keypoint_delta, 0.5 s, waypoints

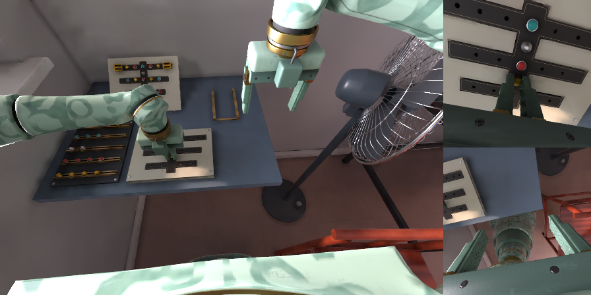R 100 262 283, 0 100 0, 100 0 8, 90. L -159 478 290, 1 100 1, 100 -2 8, 10. Base. Camera 505, 0 83 56, 100 0 0

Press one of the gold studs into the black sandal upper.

R499502503501500499501500499 L500503501515500498485500495 B500499499
